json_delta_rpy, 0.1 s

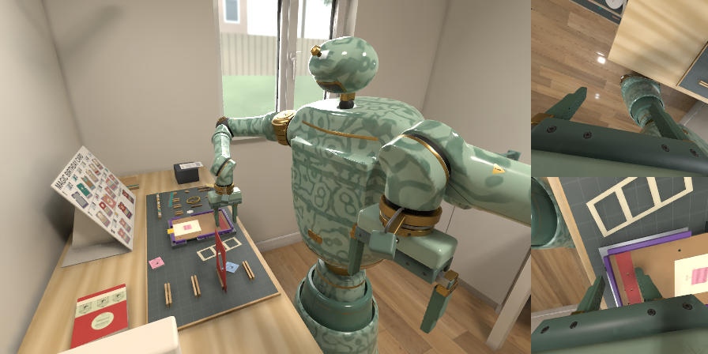R 315 -293 40, 1 0 -100, 98 -18 1, 54. L 336 320 250, -1 0 -100, -1 -100 0, 110. Base. Camera 651 453 555, -52 -76 -39, -83 56 1

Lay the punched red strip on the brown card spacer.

{"right": {"position": {"x": -2.1, "y": 0.5, "z": -0.1}, "grip": 0.48}}
